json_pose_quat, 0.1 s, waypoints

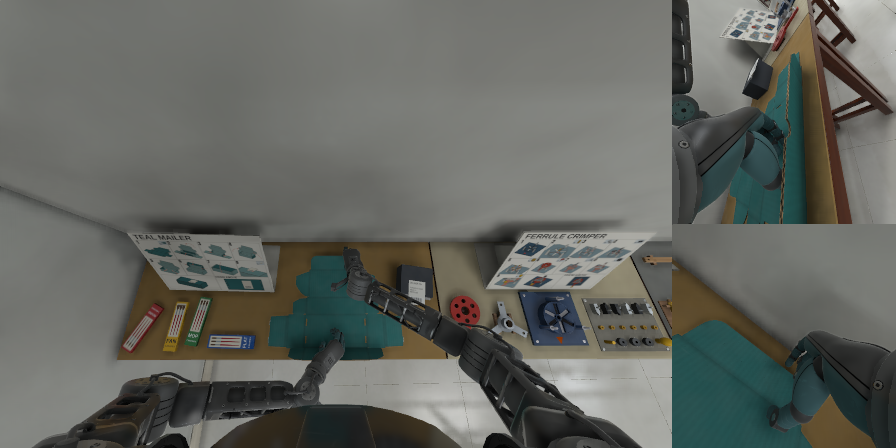R 403 -48 781, 4 0 -100, 100 9 4, 44, tips 15 7 121, 15 88 121, 6 44 74, -10 40 66. L 115 24 779, 39 16 -91, -50 87 -6, 37, tips 14 -22 124, 21 -79 126, 4 -70 125, -12 -70 122. Base. Head 0 69. Camera 216 0 1696, 36 0 -93, 0 -100 0
{"right": {"position": [0.403, -0.048, 0.781], "rotation": [0.013, 0.674, 0.739, 0.013], "gripper": 0.044, "thumb": [0.015, 0.007, 0.121], "index": [0.015, 0.088, 0.121], "middle": [0.006, 0.044, 0.074], "ring": [-0.010, 0.040, 0.066]}, "left": {"position": [0.115, 0.024, 0.779], "rotation": [0.213, -0.256, 0.942, 0.028], "gripper": 0.037, "thumb": [0.014, -0.022, 0.124], "index": [0.021, -0.079, 0.126], "middle": [0.004, -0.070, 0.125], "ring": [-0.012, -0.070, 0.122]}, "base": [0.000, 0.000, 0.000], "head": [-0.001, 1.199]}

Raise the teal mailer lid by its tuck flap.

{"right": {"position": [0.397, -0.050, 0.779], "rotation": [-0.016, 0.674, 0.739, -0.020], "thumb": [0.016, 0.006, 0.120], "middle": [0.006, 0.043, 0.074]}, "left": {"position": [0.117, 0.030, 0.763], "rotation": [0.209, -0.258, 0.943, 0.034], "gripper": 0.036, "thumb": [0.023, -0.022, 0.125], "index": [0.023, -0.075, 0.127], "middle": [0.004, -0.069, 0.125], "ring": [-0.013, -0.071, 0.122]}, "head": [0.003, 1.202]}
